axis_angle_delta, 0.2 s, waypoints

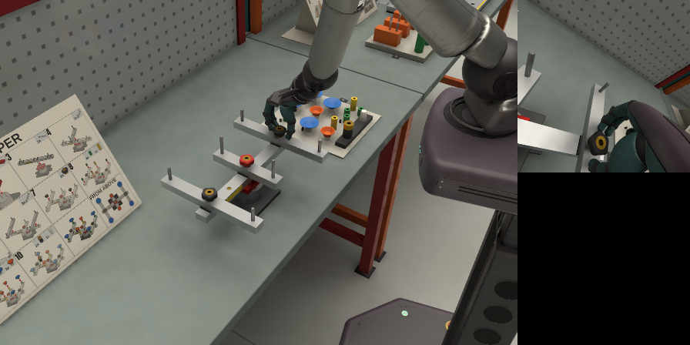R 494 -79 119, -2 -1 -100, 86 -52 -1, 41, tips 15 19 124, 24 75 125, 7 75 125, -10 40 66, -22 39 59. Base. Camera 165 952 909, 27 -71 -65, -94 -35 0

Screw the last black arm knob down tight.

position: 0.2 0.6 0.3; rotation: 0.03 -0.03 1.00 33.7; gripper: 4.1; thumb: 0.0 0.0 0.0; index: 0.0 0.1 0.0; middle: 0.0 0.0 0.0; ring: 0.0 0.0 -0.1; little: 0.0 0.0 0.0
base: 0.0 0.0 0.0
